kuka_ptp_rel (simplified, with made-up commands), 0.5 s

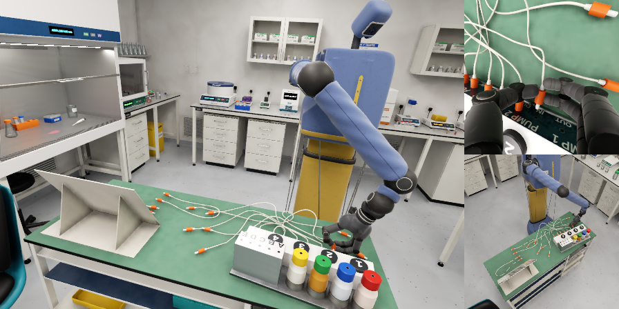R joints 95 -8 -132 82 -70 15 79, 696 59 44, -9 -38 -92, -17 92 -36, 5, tips 0 -16 159, 15 11 160, -15 13 161. Torso joints 919. Base. Camera 1560 -60 718, -86 -32 -38, -37 92 6

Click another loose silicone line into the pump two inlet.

PTP_REL {A1 -0.36, A2 -0.27, A3 -0.24, A4 -1.00, A5 0.04, A6 0.15, A7 -0.58}
GRIP(0.0)
SET_thumb({thumb_x 0.0, thumb_y -3.9, thumb_z 2.9})
SET_index({index_x 0.0, index_y 2.9, index_z 2.9})
SET_middle({middle_x 0.0, middle_y 3.4, middle_z 2.9})
